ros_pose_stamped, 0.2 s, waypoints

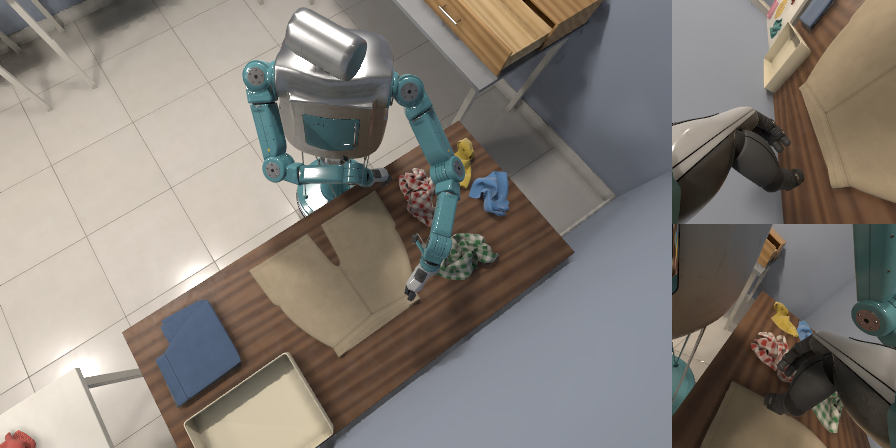R 256 183 195, -1 0 -100, -43 90 0, 40, tips 15 19 124, 21 74 125, 4 74 125. L 631 356 193, 11 21 -97, -87 50 0, 40, tips 15 -20 124, 21 -74 125, 4 -74 125. Base. Camera 824 92 1487, -29 -3 -96, -11 99 0
right_pose: {position: {x: 0.2556, y: 0.1826, z: 0.1955}, orientation: {x: 0.220, y: -0.975, z: 0.001, w: 0.004}}
right_gripper: {position: 0.0397}
right_thumb: {thumb_x: 0.0153, thumb_y: 0.0195, thumb_z: 0.1240}
right_index: {index_x: 0.0211, index_y: 0.0743, index_z: 0.1254}
right_middle: {middle_x: 0.0041, middle_y: 0.0740, middle_z: 0.1251}
left_pose: {position: {x: 0.6314, y: 0.3563, z: 0.1926}, orientation: {x: -0.499, y: 0.859, z: 0.061, w: 0.102}}
left_gripper: {position: 0.0395}
left_thumb: {thumb_x: 0.0154, thumb_y: -0.0195, thumb_z: 0.1240}
left_index: {index_x: 0.0211, index_y: -0.0742, index_z: 0.1254}
left_middle: {middle_x: 0.0042, middle_y: -0.0738, middle_z: 0.1251}
base: {forward: 0.0000, left: 0.0000, turn_left: 0.000}

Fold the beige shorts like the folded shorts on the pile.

right_pose: {position: {x: 0.2556, y: 0.1826, z: 0.1755}, orientation: {x: 0.219, y: -0.976, z: -0.001, w: 0.000}}
right_gripper: {position: 0.0401}
right_thumb: {thumb_x: 0.0154, thumb_y: 0.0191, thumb_z: 0.1241}
right_index: {index_x: 0.0210, index_y: 0.0745, index_z: 0.1254}
right_middle: {middle_x: 0.0041, middle_y: 0.0746, middle_z: 0.1254}
left_pose: {position: {x: 0.6314, y: 0.3563, z: 0.1727}, orientation: {x: -0.498, y: 0.859, z: 0.061, w: 0.103}}
left_gripper: {position: 0.0400}
left_thumb: {thumb_x: 0.0155, thumb_y: -0.0192, thumb_z: 0.1241}
left_index: {index_x: 0.0210, index_y: -0.0745, index_z: 0.1254}
left_middle: {middle_x: 0.0042, middle_y: -0.0745, middle_z: 0.1254}
base: {forward: 0.0004, left: -0.0004, turn_left: 0.000}
